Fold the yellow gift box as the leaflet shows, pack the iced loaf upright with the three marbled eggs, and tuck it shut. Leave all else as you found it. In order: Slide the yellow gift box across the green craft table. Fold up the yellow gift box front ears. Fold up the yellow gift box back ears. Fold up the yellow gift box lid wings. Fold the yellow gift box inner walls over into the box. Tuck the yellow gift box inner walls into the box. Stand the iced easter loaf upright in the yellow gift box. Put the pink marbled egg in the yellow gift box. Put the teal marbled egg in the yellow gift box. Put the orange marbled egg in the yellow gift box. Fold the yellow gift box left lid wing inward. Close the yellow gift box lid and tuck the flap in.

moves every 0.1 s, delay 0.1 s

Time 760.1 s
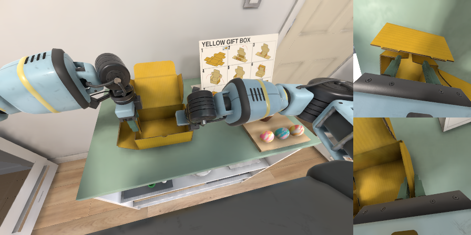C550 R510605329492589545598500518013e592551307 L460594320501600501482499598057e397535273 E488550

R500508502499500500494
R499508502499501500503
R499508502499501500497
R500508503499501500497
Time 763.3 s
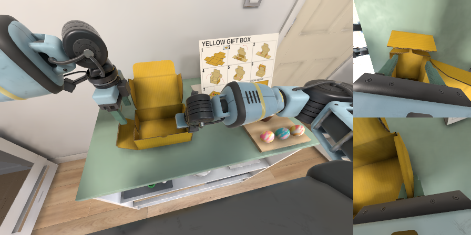C550 R510609329492590543598500519010e592552306 L455574317508599509500491600079e388527265 E488550

L483491501513528489500
L484495501514528489505
L485499500515528489500
L487502499515528489505
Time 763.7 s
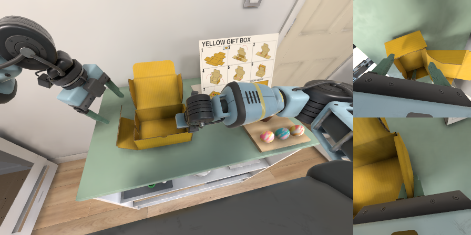C550 R510609329492590543598500519010e592552306 L448571317532592521537467587090e375534253 E488550

L490506498515528489500
L491509498516527489504
L492513497517527489500
L494515497517527489504
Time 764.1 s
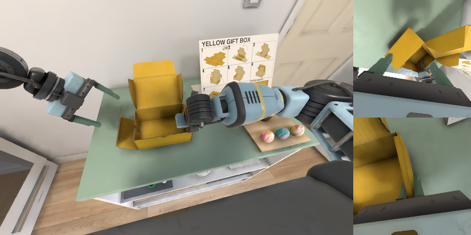C550 R510609329492590543598500519010e592552306 L444574316557579524559441555099e367545241 E488550

L496518497517527489500e494522484
L499521497516526490500
L509525499512520492500
L517525501507512495500
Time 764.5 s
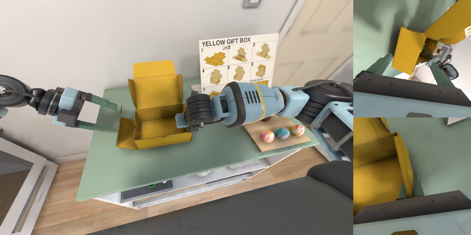C550 R510609329492590543598500519010e592552306 L444583315576563516561423517103e367555237 E488550

L513517501503505498500
hold
L500501501
hold
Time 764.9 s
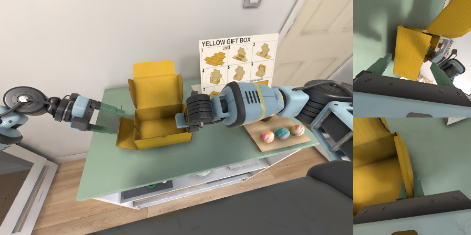C550 R510609329492590543598500519010e592552306 L447587315578561515560421512103e368558239 E488550

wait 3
L499501501
hold
L500501501
hold
hold
L504509502
L508516503
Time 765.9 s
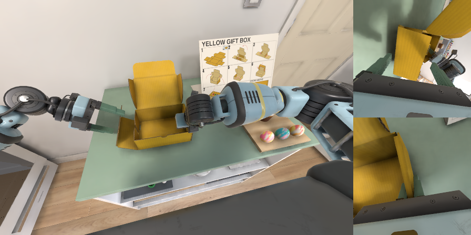C550 R510609329492590543598500519010e592552306 L447587315577562515560421512103e368559239 E488550

L513515504
L516510504
L515503503500499502500
L512496503500499503500
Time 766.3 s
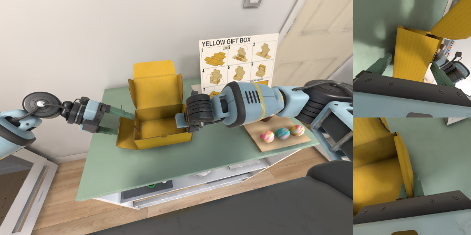C550 R510609329492590543598500519010e592552306 L454593317577562515561421512103e371561242 E488550

L513491504500500501500
L514489504500500497500e504496508
L514489503501500494500
R500504502 L514490503502500492489
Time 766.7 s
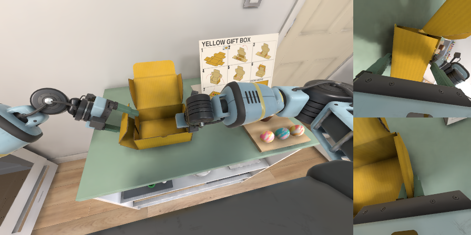C550 R510609329492590543598500519010e592552306 L459589318578561515560421512103e372560246 E488550

L514494503502500493500
L511500503501500496473
L505505502
L500509500
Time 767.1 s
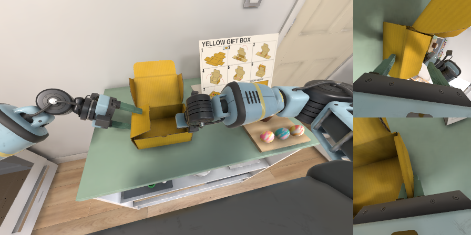C550 R510609329492590543598500518010e592552306 L464587319582555517554416510072e374562247 E488550

L500507499
hold
L501501501
hold
L501502501499500502494
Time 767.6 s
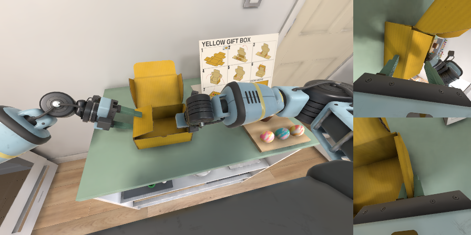C550 R510609329492590543598500518010e592552306 L464589319582555517554416510068e374563246 E488550

L504508501496501516500
L507514501494500529497
L506514503494499530500
L505514502496499524495e519477527
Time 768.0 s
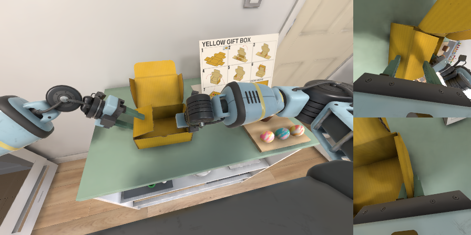C550 R510609329493590543598500518010e592552306 L465593319563577512575436515060e379553256 E488550

L503515502501497520500e515483519
L502515502505495518492e511487513
L501514503507495517500e511488512
L502514503508496517490
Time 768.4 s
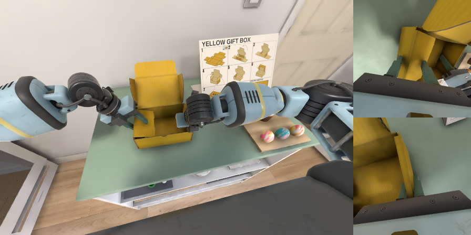C550 R510609329493590543598499518010e592552306 L464597319535592517591462518048e385545263 E488550

L500514503509496516492
L501514503510497513492
L498514503511497508500
L496513503512498502483
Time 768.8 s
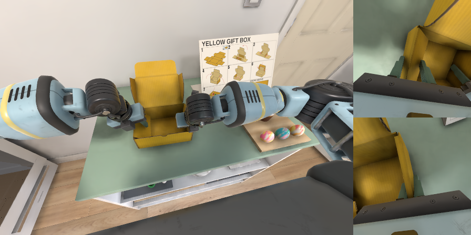C550 R510609329493590543598499518009e591552306 L463601320511594532597482519040e388543267 E488550

L495511502512498499500
L494508502511497500473
L493506501505498511500
L494507500498500520500
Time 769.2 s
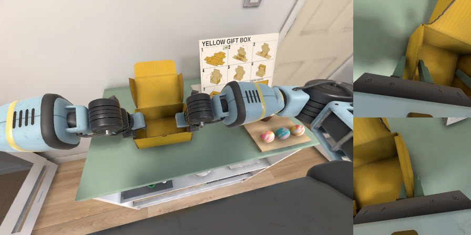C550 R510609329493590543598499518009e592552306 L461605321507588547596482519020e388545266 E488550

L498505501497500515500
hold
hold
hold
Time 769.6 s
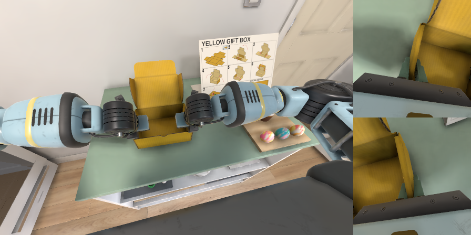C550 R510609329493590543598499518009e592552306 L460606320492589545598499519014e392543270 E488550

L499505501499500501497
L499507501
hold
L500508501
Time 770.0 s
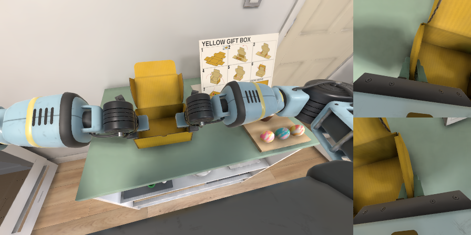C550 R510609329493590543598499518009e592552306 L460606320492589545598500519013e392543270 E488550

L500508501
L500508501
L500509501
L500509501
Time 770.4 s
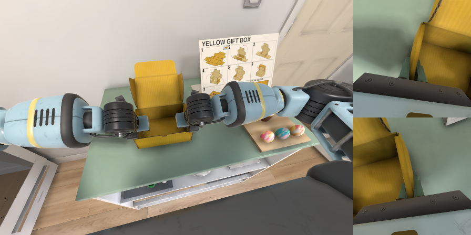C550 R510609329493590543598499518009e592552306 L460607320492589545598500519013e393544270 E488550

L500511500
L500513500
L500516500
L500519500
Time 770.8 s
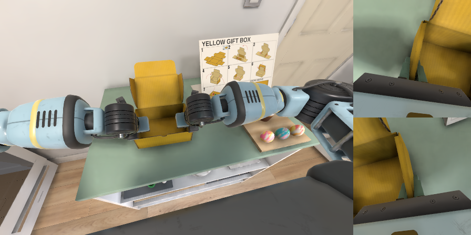C550 R510609329493590543598499518009e592552306 L460608321492589545598500519013e393545270 E488550

L500521500
L500523501
L499524501
L499525501
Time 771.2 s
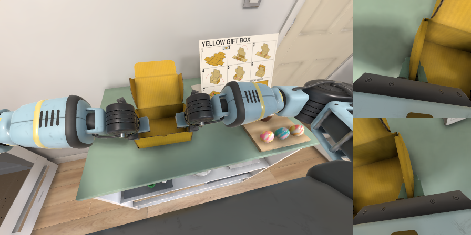C550 R510609329493590543598499518009e591552307 L460609321492590543598500519014e393545270 E488550

hold
hold
L499524502502500501500
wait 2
L499517502
L499509502
L499502502
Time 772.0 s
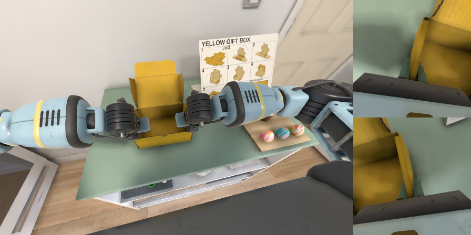C550 R510609329493590543598499518009e591552306 L460609320492590542598500519013e393545270 E488550

L500496502
L500495502
L500497502503500501497
hold
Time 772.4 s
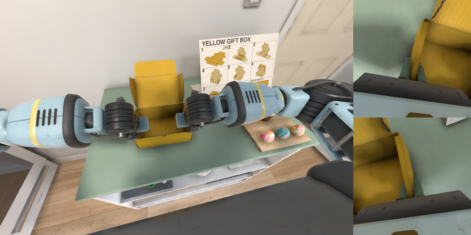C550 R510609329493590543598500518009e592552306 L460608320492590543598500519012e393544270 E488550

L501500502501500501497
L501504502
L501509501
L501512501
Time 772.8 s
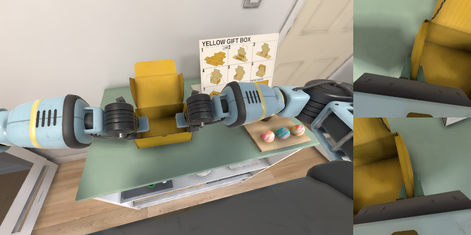C550 R510609329493590543598499518009e592552306 L460608320492589544598500519009e393545270 E488550

L501517501e503505502
L501522501
L501527501
L501527501
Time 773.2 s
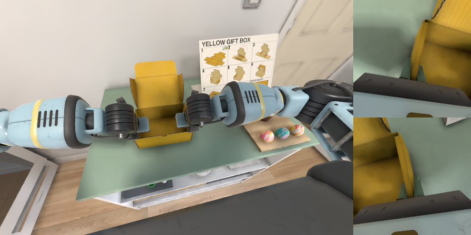C550 R510609329493590543598499518009e592553307 L460609321492589544598499519010e393545270 E488550

hold
hold
hold
hold
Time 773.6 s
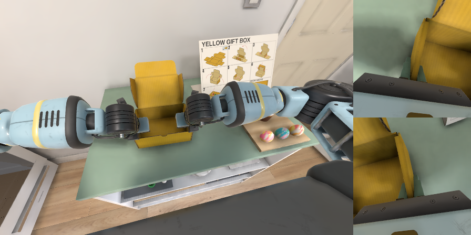C550 R510609330493590543598499518009e592553307 L460609321492589544598500519010e393545270 E488550

hold
R499501501 L501512501
R499498501502499501516 L501501501501499501517
R499494501 L501495501
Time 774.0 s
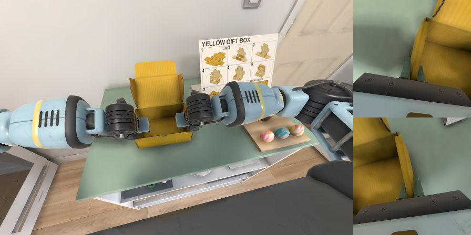C550 R510609329493590543598499518009e592552306 L460609320492590543598500519010e393544270 E488550

R500488501502500501513 L501489502502499501514
R500470501 L500480501
R502453500501500500505 L500472500501500500500
R511450501499500500500 L499468500
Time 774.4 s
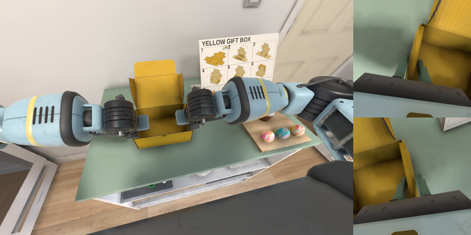C550 R510599329492589545598500518033e593546306 L460602320491589544598500519028e392540269 E488550

R524458503496500500506 L499469500500500500503
R539474505494500499500 L498470499499500499500
R551490506493500498506 L494472497497500499500
R556498506492500498500e544495473 L487475495495500498500
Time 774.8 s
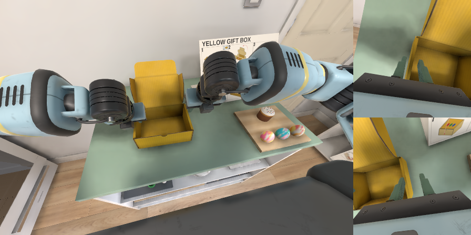C550 R523583331493592539598500518045e607540300 L459589320492590544598499519031e390533268 E488550

R556499506491500499506 L480479494493500496505
R556499506492500499500 L476484492491501495500
R556498507492500498506 L474487491490501495500
R556499507492500498500 L473488491490501495500
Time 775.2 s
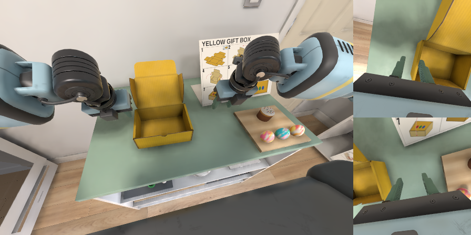C550 R548583333495596527598500518057e623539286 L450580317498594533598496518036e382530260 E488550

R556499507492500498506 L473489491490501495505e483496482
R555501506492500498500 L474489491490501495500e486496484
R556503506492500498506 L473488491490500495500e487498485
R556508507492500498500e508498489 L474489491490500496500e489499486
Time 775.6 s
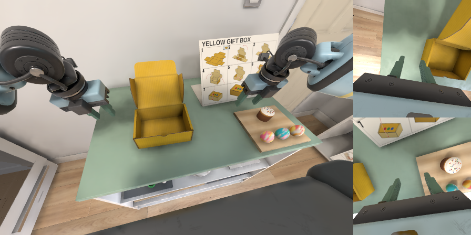C550 R573583336497599514598500519069e632539276 L438575313506598519598490518041e375530252 E488550

R555510507492500498505e509502486 L475489491490501496504e491499488
R550509505493500499500 L478491492491501496500e493500490
R542508504494500498500 L483492494493500497500
R524506503 L490496496496500498500
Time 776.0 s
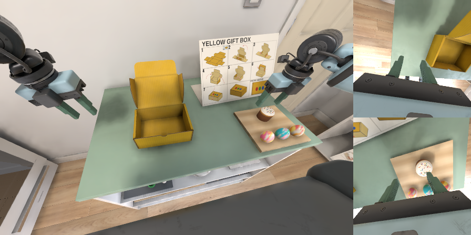C550 R596586339499600502598501519074e636540271 L428570309513599505597487519045e372529247 E488550

R508502502
R501500500500500500500
hold
hold
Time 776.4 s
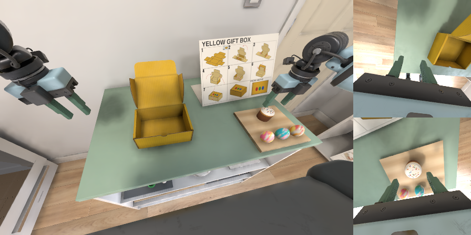C550 R600587339500600500598500519074e636540271 L427569309514599503597486519045e372529247 E488550

hold
hold
R499499499
hold
hold
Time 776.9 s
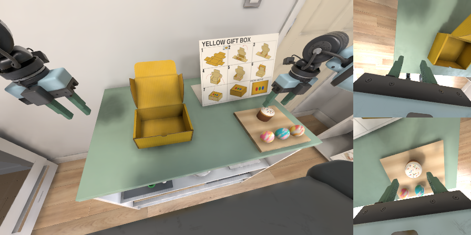C550 R600587339500600500598500519074e636540271 L427569309514599503597486519045e372529247 E488550

hold
R502515500500501500497
R503531501
R503537501
R501533501500500500497
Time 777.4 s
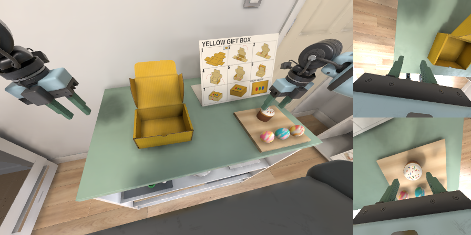C550 R600596339500600500598500518071e636542270 L427569309514599503597486519045e372529247 E488550

R501527500
R500520500500500500497
R500510500
hold
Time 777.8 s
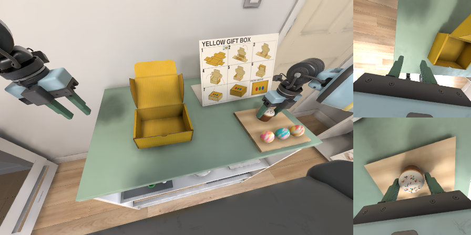C550 R601607339500600499598500518065e636544270 L427569309514599503597486519045e372529247 E488550

R500500500
R500500500501500500497
R500500500500500500496
hold
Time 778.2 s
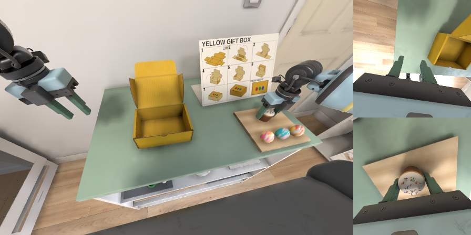C550 R601607339500600500598500518061e636544270 L427569309514599503597486519045e372529247 E488550

R500500500500500500497
hold
R500500500500500500497
hold
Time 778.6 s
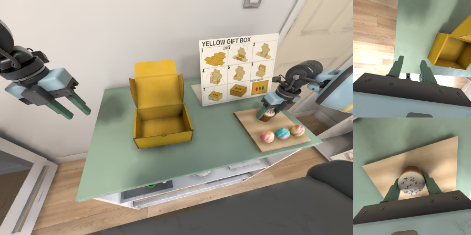C550 R601607339500600500598500518057e636544270 L427569309514599503597486519045e372529247 E488550

hold
hold
R500500500500500500497
R500500500500500500496
hold
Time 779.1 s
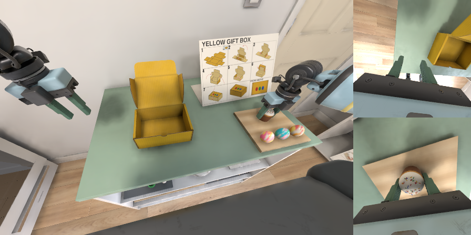C550 R601607339500600500598500518052e636544270 L427569309514599503597486519045e372529247 E488550

hold
R498474500
R493451500
R475453498500500500497e495488509
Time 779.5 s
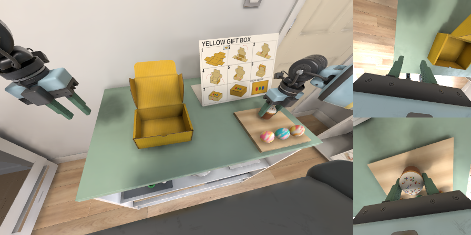C550 R599596340500600500598500518051e636542271 L427569309514599503597486519045e372529247 E488550

R457468496500500500496e489489518
R445481496
R441489496
R439491496499500500500
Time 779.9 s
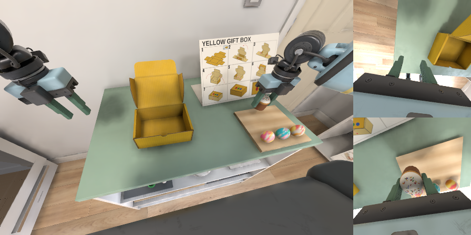C550 R577585338500600501598500518048e629539280 L427568309514599503597486519045e372529247 E488550

R439492495
R439493496
R440493496
R441494496e463494528
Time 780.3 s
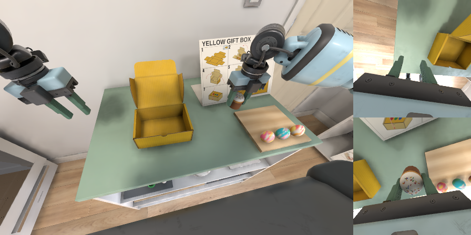C550 R551582336501600500598499518048e615538294 L427568309514599503597486519045e372529247 E488550

R440496496e459493527
R438499495e456495525
R439502495
R439502496
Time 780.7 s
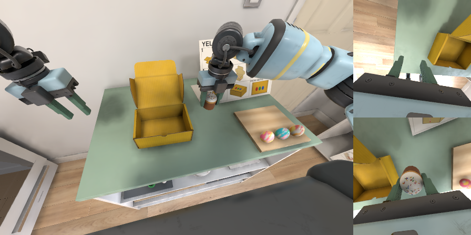C550 R524582334501600500598499518048e595536305 L427569309514599503597486519045e372529247 E488550

R440504496
R442507496
R447515496500500501500
R465533498 L500500500
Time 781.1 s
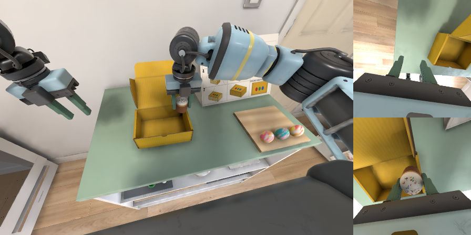C550 R498586332500600500598500518048e573538311 L427569309514599503597486519045e372529247 E488550

R485550500500500500500
R497551500
R500540500
R501526500e500510500
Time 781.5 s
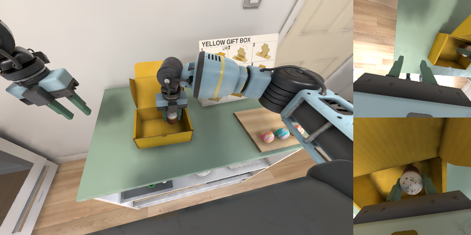C550 R494606331500600500598500518048e569548311 L427569309514599503597486519045e372529247 E488550

R501517500
R501507500
hold
hold
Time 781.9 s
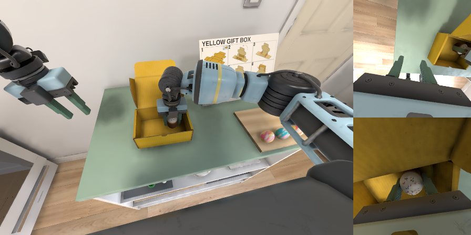C550 R494609331500600500598500518048e569549311 L427569309514599503597486519045e372529247 E488550

R500500500500500500500
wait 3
R500500500500500500511
hold
hold
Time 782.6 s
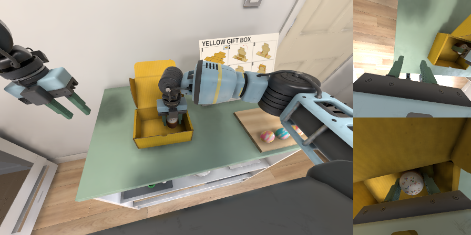C550 R494609331500600501598500518059e569549311 L427569309514599503597486519045e372529247 E488550

hold
R500498500
R500481500
R501459500
R505449498501502499500
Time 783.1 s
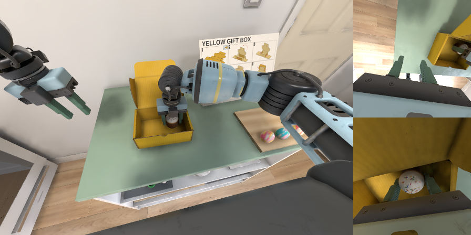C550 R494603331500600501598500518059e569545311 L427569309514599503597486519045e372529247 E488550

R512449496502506498503
R528465493505513496500
R546483489509520494503
R555496486512524492500
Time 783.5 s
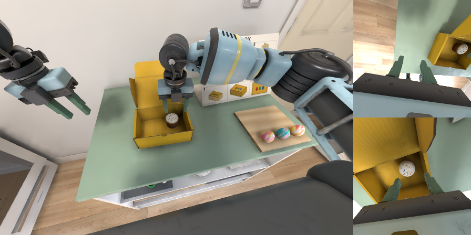C550 R503585329505600507600495503063e580536310 L427569309514599503597486519045e372529247 E488550

R557499485512525492500
R557501485512526492500e536491488
R557501485512526492504e534480486
R558500484512526491500e531472483
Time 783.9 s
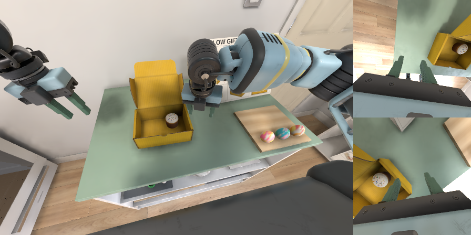C550 R528584323521595521592488464067e596530304 L427568308514599503597486519045e372529247 E488550

R557499484512526492500e528470481
R557502484512526492500e526473480
R557504484512526492503e526485481
R557507483512525492500e525502483
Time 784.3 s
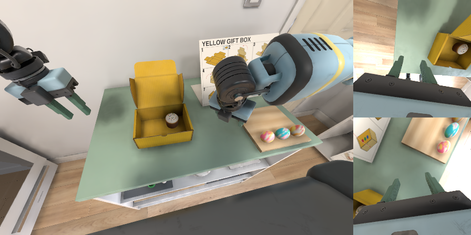C550 R554584316541587527570489429070e608520296 L427569309514599503597486519045e372529247 E488550

R556511483511525491500e528510484
R552512484510523492500e524513484
R545510486509520493500
R528506491506513496500
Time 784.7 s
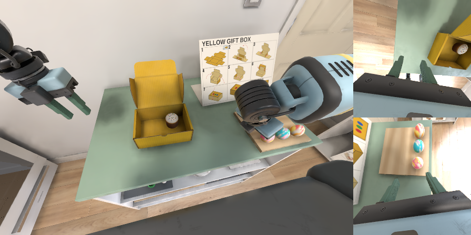C550 R577589309560577523540497408070e620525288 L427569309514599503597486519045e372529247 E488550

R511503496502505498503
hold
hold
R499500500500500500500
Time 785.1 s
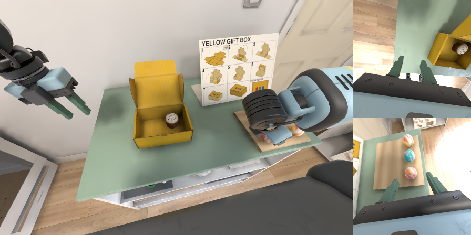C550 R582590307563574521532500405073e621527287 L427569309514599503597486519045e372529247 E488550

hold
hold
R505513505500500500497
R511526509
R515531510500500500497
